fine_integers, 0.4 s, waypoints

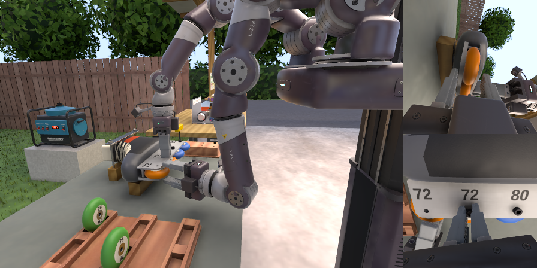R 488 31 122, 0 0 -100, 22 -98 0, 11. L 453 104 90, 95 -32 0, 0 0 100, 42. Base. Camera 226 653 353, 22 -94 -25, -98 -22 -2
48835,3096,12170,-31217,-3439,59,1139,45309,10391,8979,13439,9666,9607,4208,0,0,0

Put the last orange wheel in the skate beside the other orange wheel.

48832,3069,12175,-30261,8381,57,0,40662,11999,9006,13431,9656,9618,4208,3,0,-1
